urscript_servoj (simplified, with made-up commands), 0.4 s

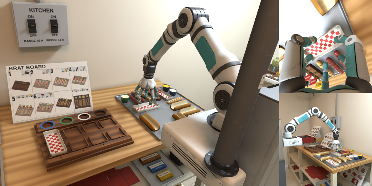R joints 7 49 87 0 43 -7, 659 -70 70, 0 0 -100, 100 0 0, 83, tips 0 -50 147, 47 -15 147, 29 40 146, -29 40 146, -47 -15 147. Torso joints 762. Base. Camera -286 631 688, 74 -51 -44, -53 -84 9
servoj([0.1187, 0.8623, 1.5190, 0.0041, 0.7557, -0.1215])
rq_move(121)
set_thumb([0.000, -0.050, 0.147])
set_index([0.047, -0.015, 0.147])
set_middle([0.029, 0.040, 0.146])
set_ring([-0.029, 0.040, 0.146])
set_little([-0.047, -0.015, 0.147])
set_torso([0.762])
set_base([0.000, 0.000, 0.0000])

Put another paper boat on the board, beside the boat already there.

servoj([0.1189, 0.8829, 1.5128, 0.0029, 0.7424, -0.1123])
rq_move(120)
set_index([0.047, -0.016, 0.147])
set_middle([0.030, 0.040, 0.146])
set_little([-0.047, -0.016, 0.147])
set_base([0.000, 0.000, 0.0002])
